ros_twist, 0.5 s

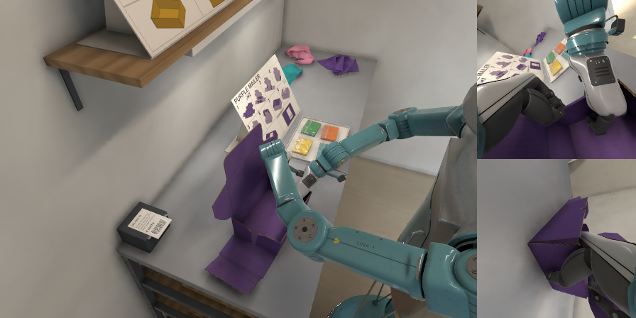R 507 -102 805, 58 -7 -81, 9 100 -2, 11, tips 13 29 124, 22 53 126, 4 59 124. L 545 -111 880, 4 -1 -100, -17 99 -2, 0, tips 13 -36 124, 21 -43 123, 4 -45 123. Base. Camera 279 606 1667, 38 -62 -68, -86 -50 -2

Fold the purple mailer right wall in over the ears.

right_twist: {linear: {x: 0.000, y: 0.000, z: 0.000}, angular: {x: 0.00, y: 0.00, z: 0.00}}
right_gripper: {position: 0.000}
right_thumb: {thumb_x: 0.000, thumb_y: -0.004, thumb_z: 0.003}
right_index: {index_x: 0.001, index_y: 0.003, index_z: 0.001}
right_middle: {middle_x: 0.000, middle_y: 0.000, middle_z: 0.000}
left_twist: {linear: {x: 0.000, y: 0.001, z: -0.013}, angular: {x: 0.00, y: 0.00, z: 0.00}}
left_gripper: {position: 0.000}
left_thumb: {thumb_x: -0.001, thumb_y: 0.002, thumb_z: -0.001}
left_index: {index_x: 0.000, index_y: 0.000, index_z: 0.000}
left_middle: {middle_x: 0.000, middle_y: 0.000, middle_z: 0.000}
cmd_vel: {linear: {x: 0.000, y: 0.000}, angular: {z: 0.000}}
